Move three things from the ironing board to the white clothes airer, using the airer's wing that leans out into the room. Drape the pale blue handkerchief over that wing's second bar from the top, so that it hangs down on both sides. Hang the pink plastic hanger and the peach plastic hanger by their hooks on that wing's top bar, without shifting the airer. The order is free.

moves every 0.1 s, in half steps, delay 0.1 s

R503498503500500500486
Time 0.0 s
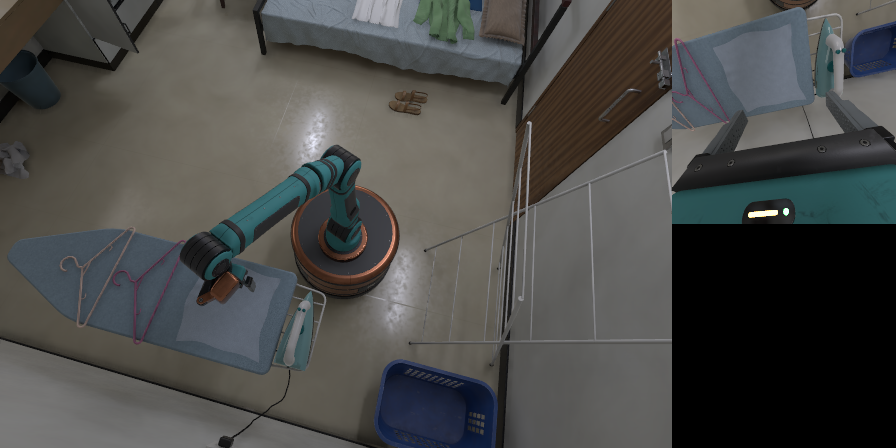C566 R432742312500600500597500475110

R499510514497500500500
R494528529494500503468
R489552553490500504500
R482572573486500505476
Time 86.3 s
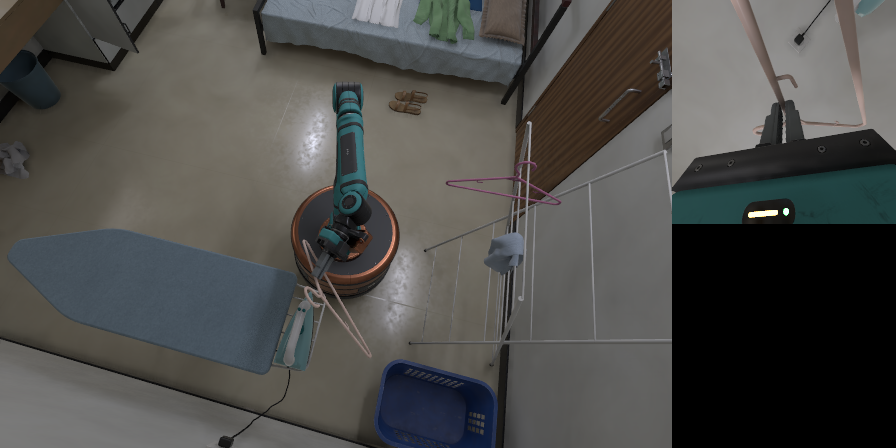C566 R492749318453514413554582484007

R666482501484456518500
R667484508484456518500
R666486516482456516500
R666488522484456515500
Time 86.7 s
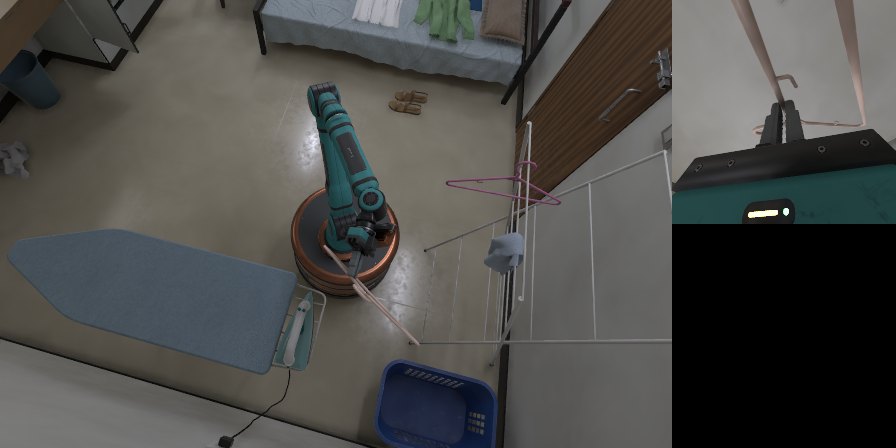C566 R518746318474502404549587489007

R664490529482456513500
R664492535481456512500
R664492540481456509500
R665494542481458509500
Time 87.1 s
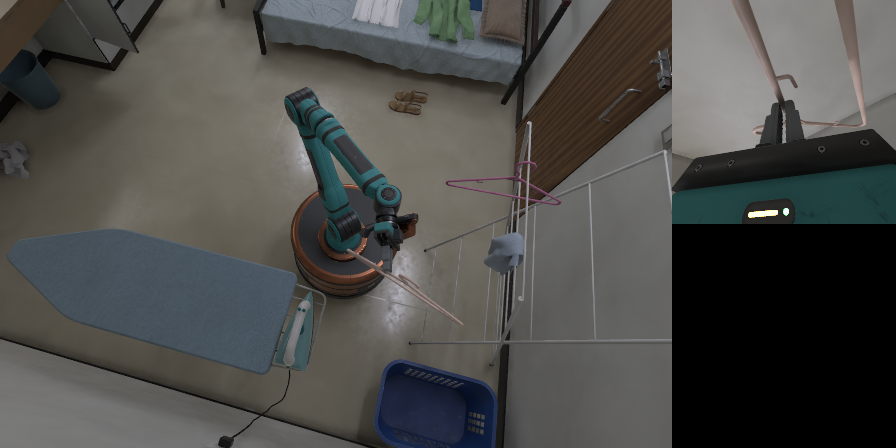C566 R546744323499491400544589491007

R664494540483458508500
R665496536483460508500
R664496529484462506500
R662498515486468505500
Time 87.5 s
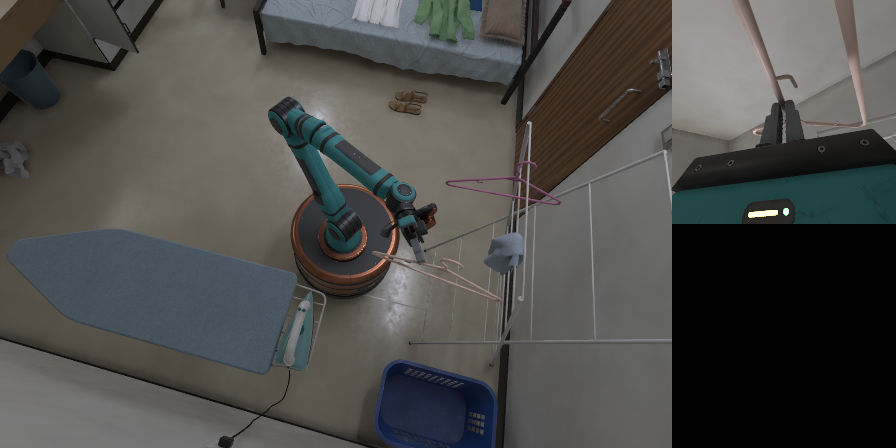C566 R571744329521482404542590492007

R651502487490478504500
R636504463
R621504455497494500500
R614504462
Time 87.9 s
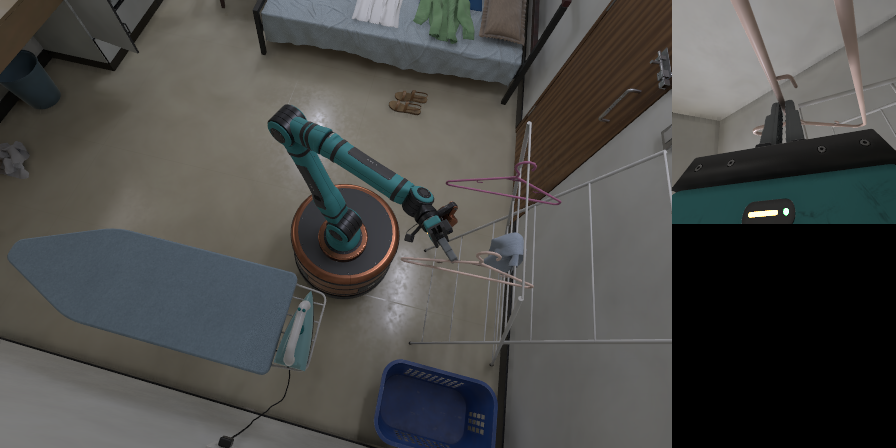C566 R592744329533478408541591493007

R603508474
R594518482
R577532487
R557544491
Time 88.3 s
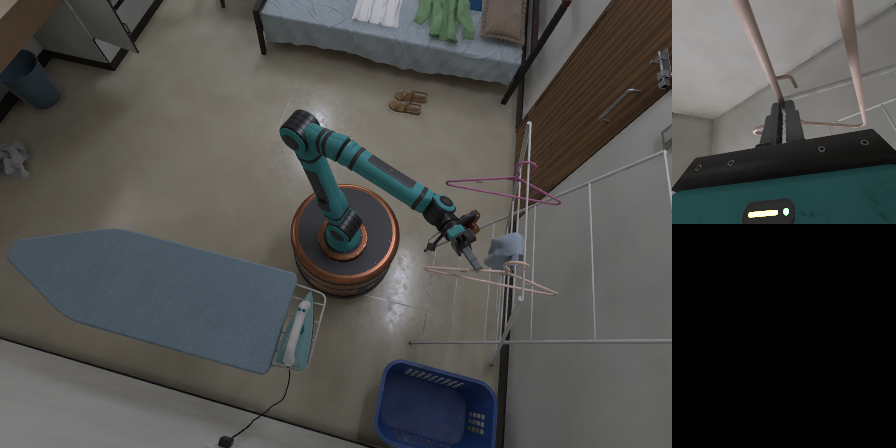C566 R609746323534478408542591493007

R536550495
R520550498
R508546500
R503542503
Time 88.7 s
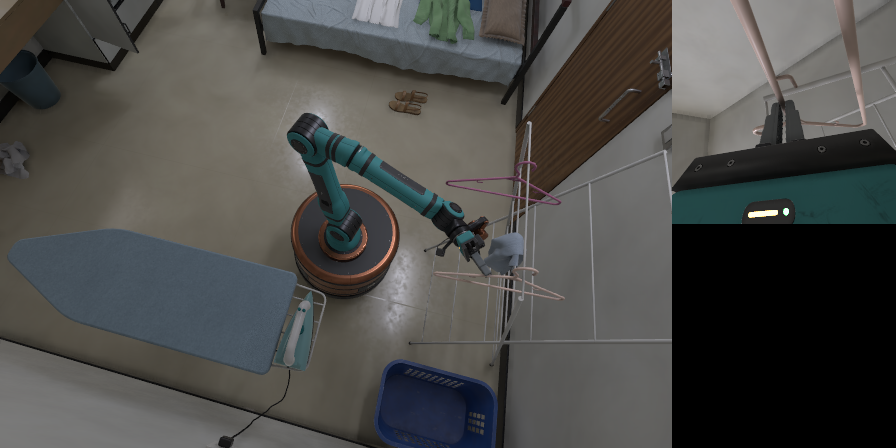C566 R617754321534477409541591493007

R500532503
hold
hold
hold
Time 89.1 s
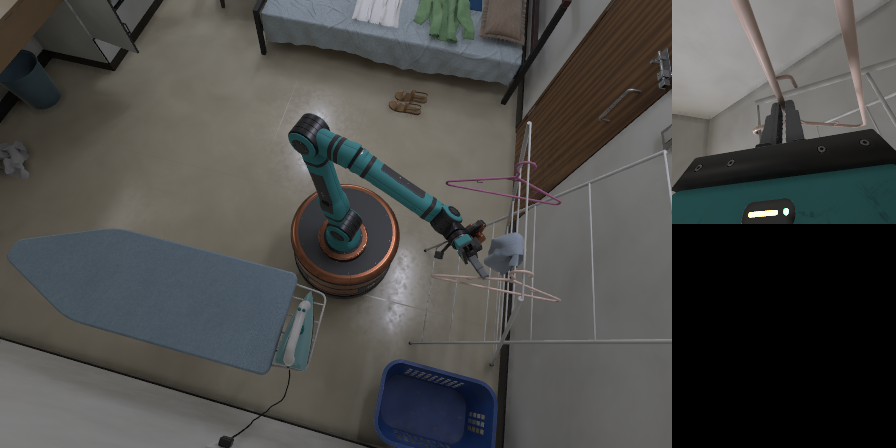C566 R617759321534477409542590492007

R500500503
hold
R500500503501500501531
hold
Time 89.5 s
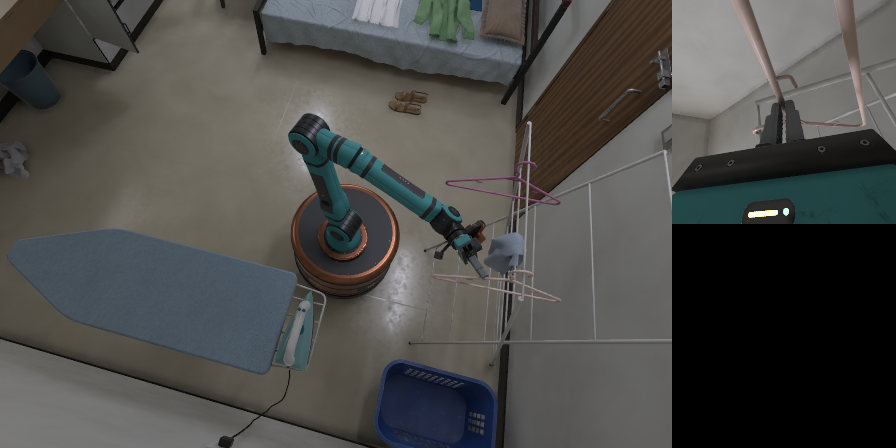C566 R617759321534477409542590492007

hold
hold
R495496518
R485492543
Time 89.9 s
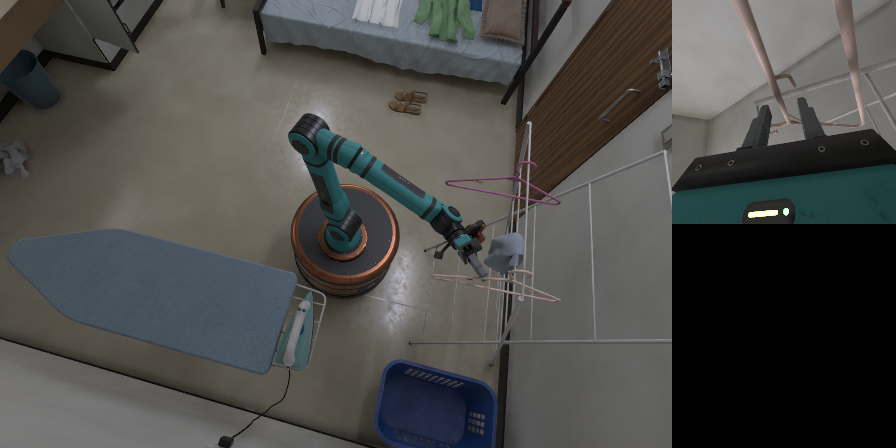C566 R617759321534477409542591493038

R469488566506502497512
R450484575517506495500
R440482565529510493520
R438484548540512491500
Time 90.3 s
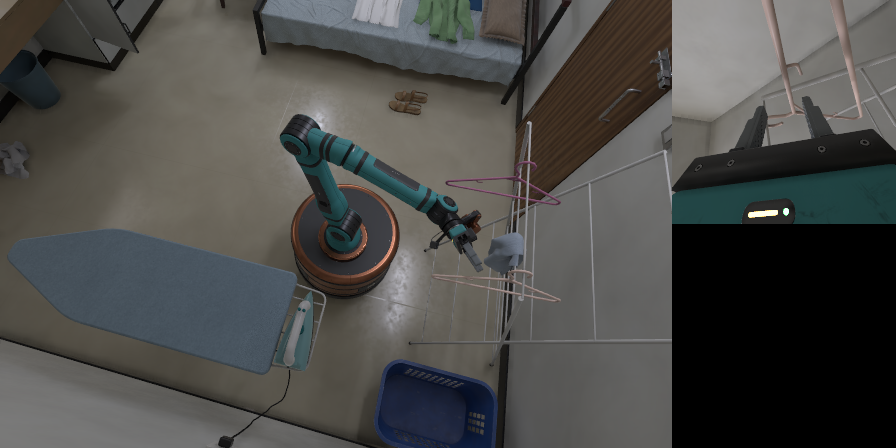C566 R610757332531483406543590498064

R445488534546512491512
R451492526549512491500
R455492522551510491511
R458494519551508491500
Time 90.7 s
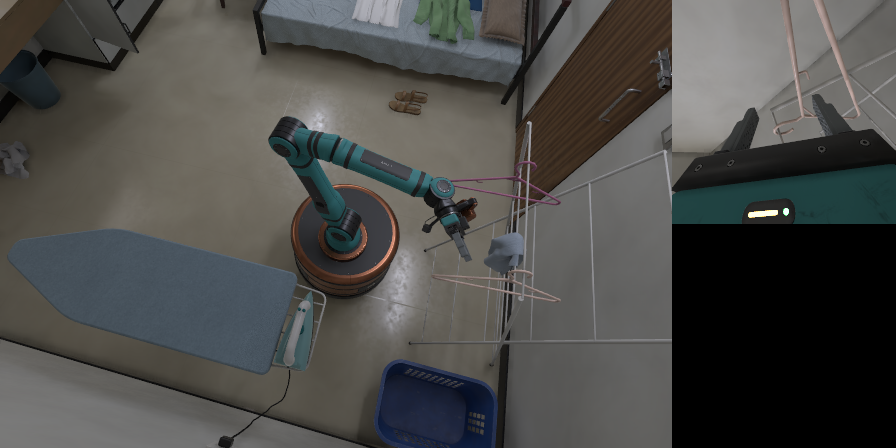C566 R602756336524506403549586517087

R461496519551506491510
R461496519551504491500
R464496520553502493511
R465496521553500493500
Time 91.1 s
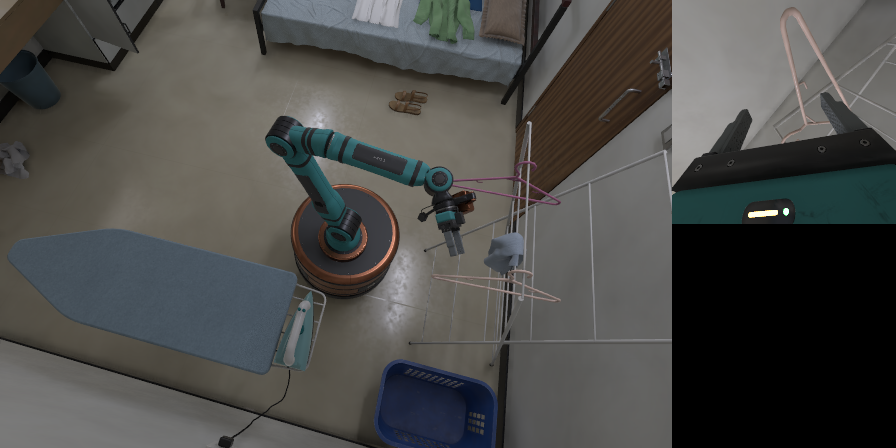C566 R596755338523528407553577536106

R465496521551498491500
R468494524552496488500
R466492525550494487500
R466490525550492484500
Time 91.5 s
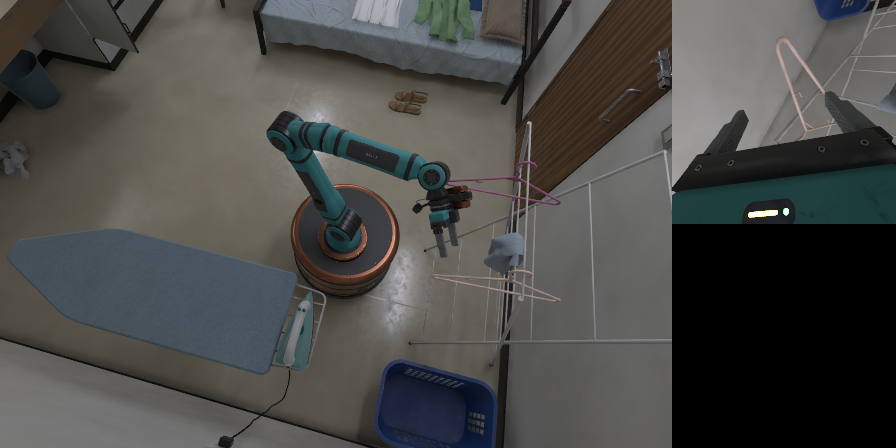C566 R589755342527554420556558559108

R466490525548490481500
R465488527546490477500
R465484527542488472500
R463482528538488471500
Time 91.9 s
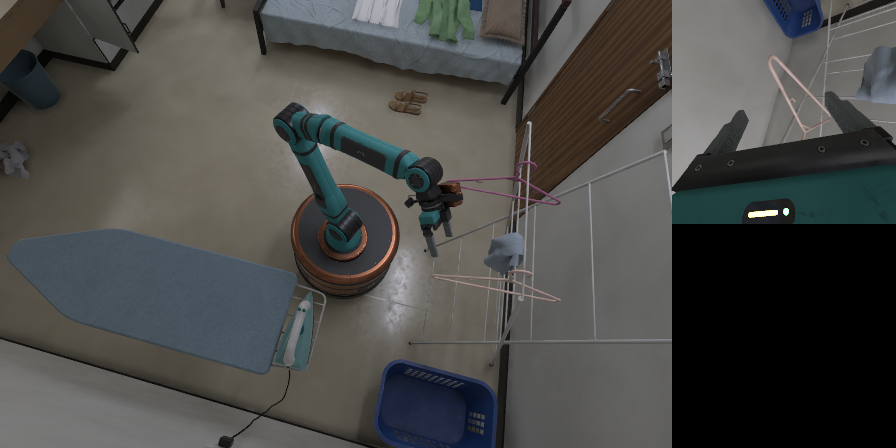C566 R584753345536568436558538572108

R463480528533488468500
R462478527527490464500
R463478525522492464500
R468478521516494467500
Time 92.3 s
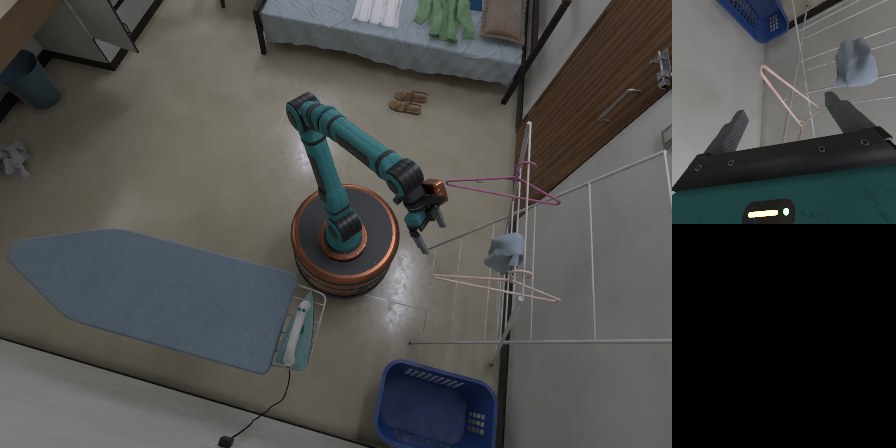C566 R578751349552570452557513581108

R475482514511496474500
R485488508
hold
R499498501500500497500
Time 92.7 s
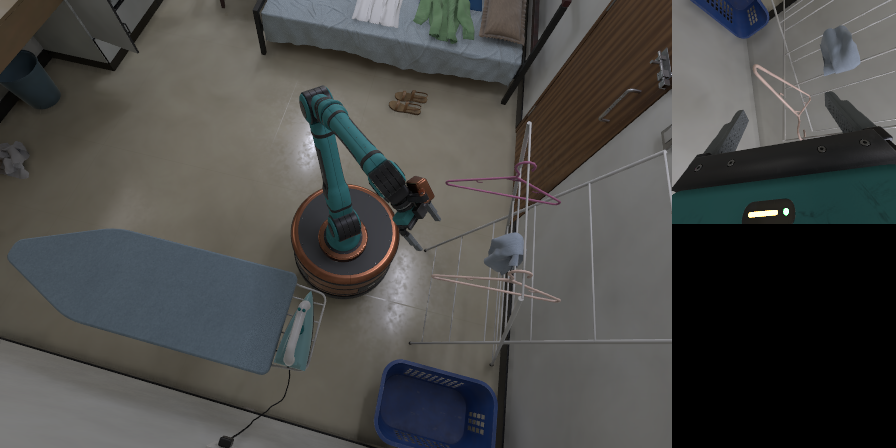C566 R574748352563565457556500583108

hold
hold
hold
hold
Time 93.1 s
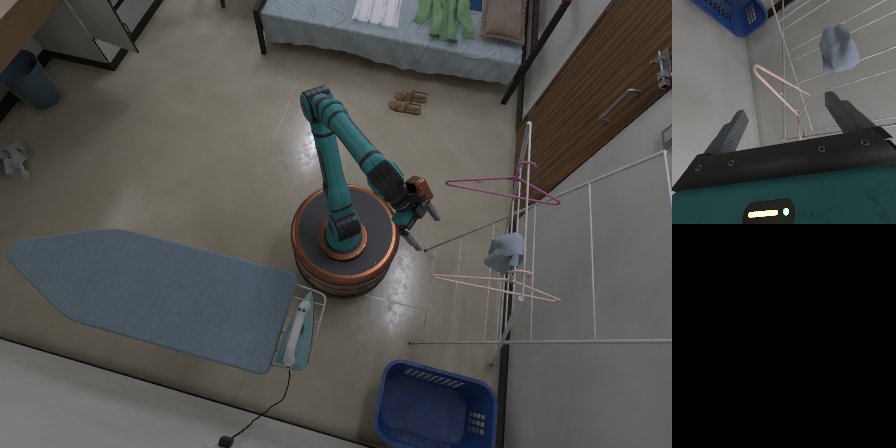C566 R574748352563564457556500583108

hold
hold
hold
hold
